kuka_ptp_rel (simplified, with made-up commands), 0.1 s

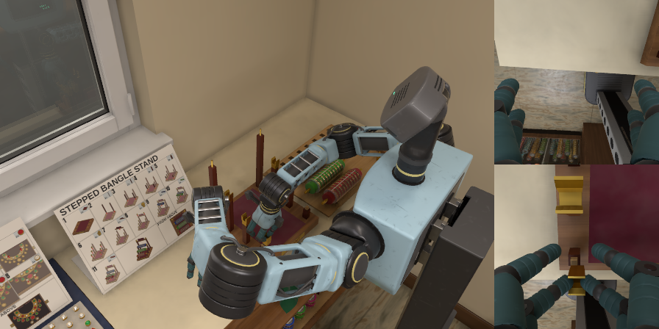R joints 65 6 -86 96 -125 93 1, 393 68 132, 17 0 -99, -6 -100 -1, 30, tips 19 -23 131, 19 23 131, -19 12 128, -19 -12 128. L joints -17 121 11 129 -71 66 -48, 368 301 256, 0 0 -100, 0 -100 0, 112, tips 19 66 131, 19 -66 131, -19 -66 131, -19 66 131. Torso joints 813. Base. Camera -126 751 1174, 48 -57 -66, -76 -65 0

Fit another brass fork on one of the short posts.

R: PTP_REL {A1 -0.03, A2 -0.36, A3 -0.10, A4 -1.03, A5 -0.07, A6 -0.47, A7 -0.50}
R: GRIP(29.8)
